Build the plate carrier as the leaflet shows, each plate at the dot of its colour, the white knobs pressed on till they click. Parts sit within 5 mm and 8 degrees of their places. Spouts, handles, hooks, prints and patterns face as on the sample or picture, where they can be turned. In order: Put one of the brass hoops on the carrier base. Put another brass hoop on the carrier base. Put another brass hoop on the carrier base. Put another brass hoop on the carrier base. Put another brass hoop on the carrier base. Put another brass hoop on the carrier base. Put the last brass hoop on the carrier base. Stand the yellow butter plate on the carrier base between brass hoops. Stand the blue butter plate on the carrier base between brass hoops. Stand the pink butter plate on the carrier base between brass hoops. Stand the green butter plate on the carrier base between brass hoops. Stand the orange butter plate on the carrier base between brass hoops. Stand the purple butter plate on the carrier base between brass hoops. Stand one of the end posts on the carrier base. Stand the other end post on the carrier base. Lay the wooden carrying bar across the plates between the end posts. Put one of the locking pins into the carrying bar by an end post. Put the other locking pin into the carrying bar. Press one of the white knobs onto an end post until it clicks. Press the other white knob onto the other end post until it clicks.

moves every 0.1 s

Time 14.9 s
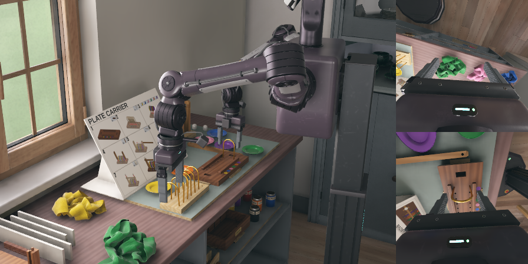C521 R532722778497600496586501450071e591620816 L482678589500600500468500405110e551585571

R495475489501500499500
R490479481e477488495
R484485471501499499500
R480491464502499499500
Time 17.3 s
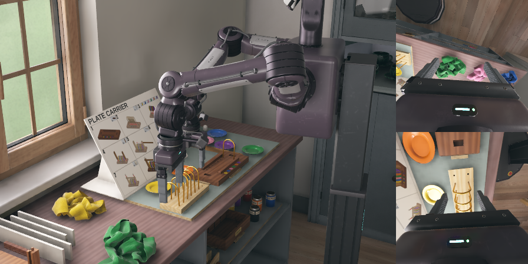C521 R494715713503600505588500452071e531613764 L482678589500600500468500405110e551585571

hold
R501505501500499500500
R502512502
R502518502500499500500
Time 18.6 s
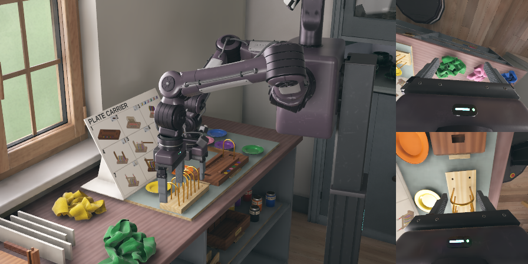C521 R495727714503600506588500453070e530620762 L482678589500600500468500405110e551585571

hold
hold
hold
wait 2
R501494501
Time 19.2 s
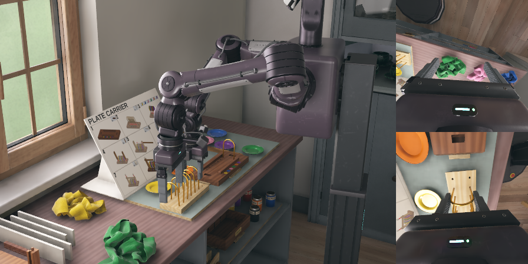C521 R495727714503600505588500453053e530620762 L482678589500600500468500405110e551585571

R501489501
R502484501
R503481502
R506482509e504486510
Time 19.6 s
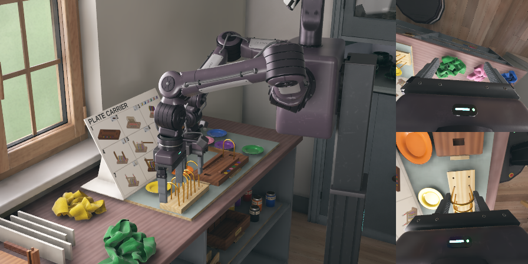C521 R495721714503600505588500453053e530617764 L482678589500600500468500405110e551585571

R511485519499500501500e508486519
R517490529
R521494538498501501500
R524495542497501501500
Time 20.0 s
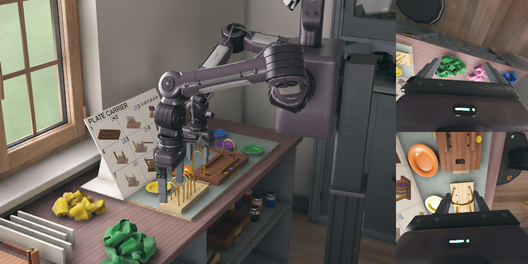C521 R502716726502600504588500452053e537612778 L482678589500600500468500405110e551585571

R525496544498501501500
R525497544498501501500e531493538
R525497543498501501500
R525498543498500501500
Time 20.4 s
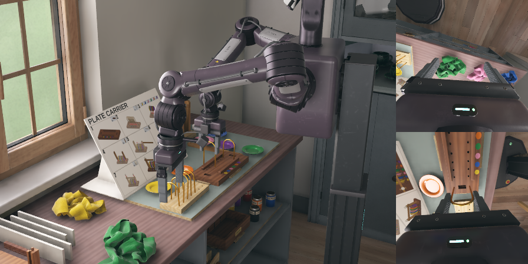C521 R512715745500600500587500451053e552609796 L482678589500600500468500405110e551585571

R525499544498500501500
R524499544498501501500e547509532
R525501543498501501500
R522505537498501501500
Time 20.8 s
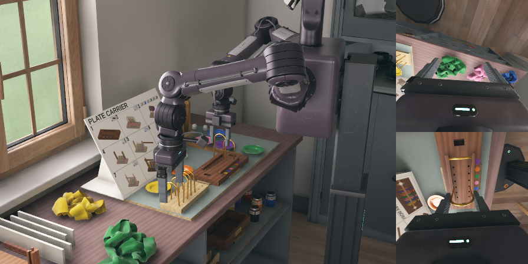C521 R523715764498600496587500451053e574612811 L482678589500600500468500405110e551585571

R517507530e535514514
R511511520
R507513512500500500500
R503511505
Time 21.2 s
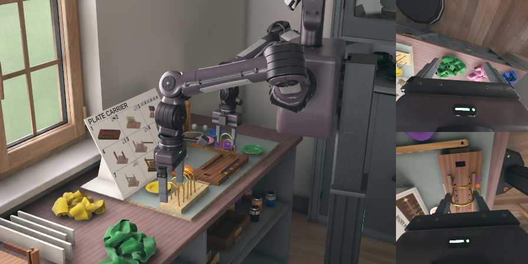C521 R529720774497600495587500450053e584617815 L482678589500600500468500405110e551585571

R502508501
R501504500
R501501500
hold
